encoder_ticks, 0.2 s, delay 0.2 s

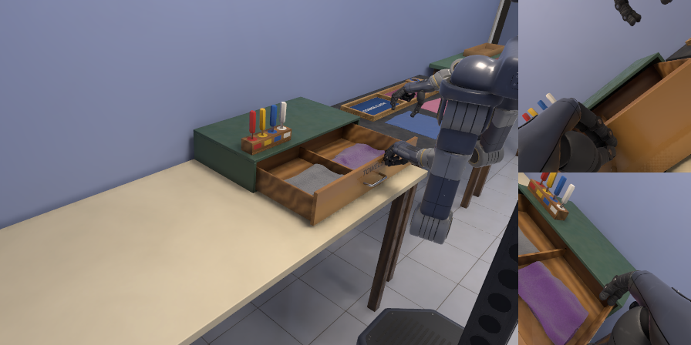R joints 57 22 -26 121 47 -97 -27, 436 -286 1014, 22 8 -97, 90 36 24, 60, tips 15 9 125, 24 84 125, 7 84 125, -10 40 67, -21 39 60. L joints -72 0 -4 96 -70 -74 78, 360 -91 886, 58 -5 -81, -81 7 -59, 0, tips 16 -41 124, 24 -51 125, 6 -48 124, -10 -40 62, -21 -40 56. Torso joints 613. Base. Camera -192 1163 1538, 60 -64 -49, -71 -70 4
2696,2295,1757,3420,2578,949,1741,60,15,9,125,24,84,125,7,84,125,-10,40,67,-21,39,60,1231,2050,2005,3144,1251,1209,2932,0,16,-41,124,24,-51,125,6,-48,124,-10,-40,62,-21,-40,56,613,0,0,2048

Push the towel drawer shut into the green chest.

2695,2296,1757,3419,2578,949,1742,60,15,9,125,24,84,126,7,84,125,-10,40,67,-21,39,59,1341,2127,2085,3066,1300,1384,2856,0,15,-45,123,23,-49,125,6,-49,124,-10,-41,60,-21,-41,55,613,0,0,2048
